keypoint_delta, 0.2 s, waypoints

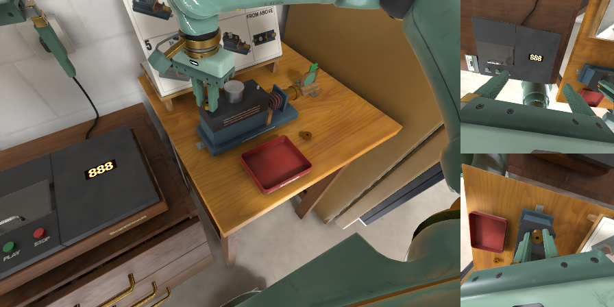R -51 318 367, -1 100 0, -85 -1 52, 23. L -301 189 271, 0 100 0, 89 0 45, 110. Base. Camera 454, 0 81 58, 100 0 0

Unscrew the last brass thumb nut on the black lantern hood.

R499499501481501510520501486 L500501500 B500500500
